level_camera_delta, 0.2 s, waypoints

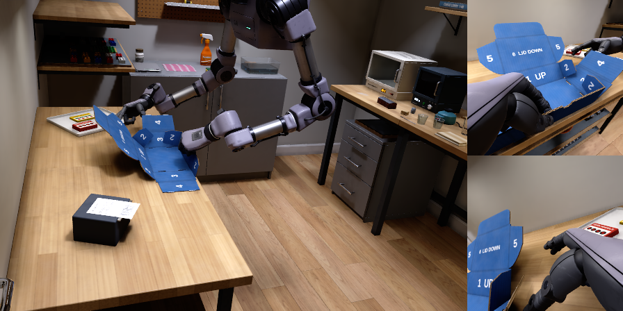R -340 603 1596, 23 50 -84, -96 -6 -29, 96, tips 15 -12 123, 26 106 124, 5 106 125, -11 40 66, -27 37 59. L -96 611 1411, -12 83 54, 98 2 18, 0, tips 15 -40 124, 21 -53 125, 5 -52 124, -12 -43 56, -28 -40 51. Base. Camera 1485, 4 40 92, 99 -11 0

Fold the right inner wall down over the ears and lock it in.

R506495477503501488500t500500500i500500500m500500500r500500500l500500500 L501506501500500500500t504473488i499516493m500511494r500500500l500500500
